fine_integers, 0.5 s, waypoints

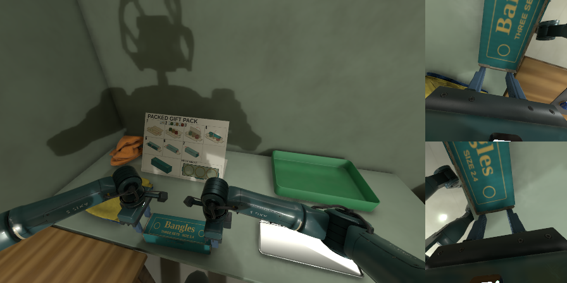R 369 -40 57, -2 -3 -100, 97 -24 -1, 44. L 432 205 58, 0 3 -100, -97 25 1, 44. Base. Head -5 34. Camera 117 -7 597, 82 -7 -57, -8 -100 0
36873,-3994,5724,24680,19233,-462,4444,43215,20512,5825,-19122,24705,394,4417,0,0,0,-814,6018

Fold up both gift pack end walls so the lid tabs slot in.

36710,-5988,6724,24939,19443,195,8044,43876,22465,6325,-19479,24952,-125,8017,-27,-19,-2,-814,6020
